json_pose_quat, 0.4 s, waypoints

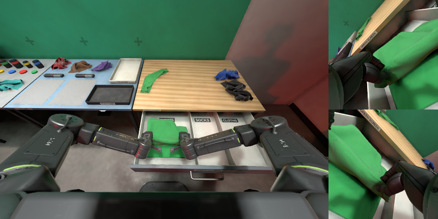R 396 -104 107, 5 0 -100, 100 -1 5, 3, tips 13 26 105, 18 42 105, 4 42 106, -11 40 103, -23 40 91. L 398 84 107, 5 0 -100, -100 1 -5, 1, tips 18 -36 103, 18 -52 107, 4 -47 106, -11 -41 103, -23 -41 92. Base. Head 0 52. Camera 129 0 774, 61 0 -79, 0 -100 0
{"right": {"position": [0.396, -0.104, 0.107], "rotation": [0.020, 0.710, 0.703, 0.017], "gripper": 0.003, "thumb": [0.013, 0.026, 0.105], "index": [0.018, 0.042, 0.105], "middle": [0.004, 0.042, 0.106], "ring": [-0.011, 0.040, 0.103], "little": [-0.023, 0.040, 0.091]}, "left": {"position": [0.398, 0.084, 0.107], "rotation": [0.017, -0.704, 0.710, -0.020], "gripper": 0.001, "thumb": [0.018, -0.036, 0.103], "index": [0.018, -0.052, 0.107], "middle": [0.004, -0.047, 0.106], "ring": [-0.011, -0.041, 0.103], "little": [-0.023, -0.041, 0.092]}, "base": [0.000, 0.000, 0.000], "head": [-0.001, 0.908]}

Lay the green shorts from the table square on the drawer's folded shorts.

{"right": {"position": [0.377, -0.104, 0.089], "rotation": [-0.004, 0.711, 0.704, -0.006], "gripper": 0.000, "thumb": [0.019, 0.068, 0.081], "index": [0.014, 0.017, 0.092], "middle": [0.005, 0.029, 0.098], "ring": [-0.010, 0.039, 0.102]}, "left": {"position": [0.380, 0.084, 0.089], "rotation": [-0.004, -0.704, 0.710, 0.002], "gripper": 0.000, "thumb": [0.019, -0.067, 0.082], "index": [0.016, -0.023, 0.093], "middle": [0.004, -0.034, 0.099], "ring": [-0.011, -0.039, 0.102], "little": [-0.023, -0.040, 0.092]}, "head": [-0.001, 0.907]}
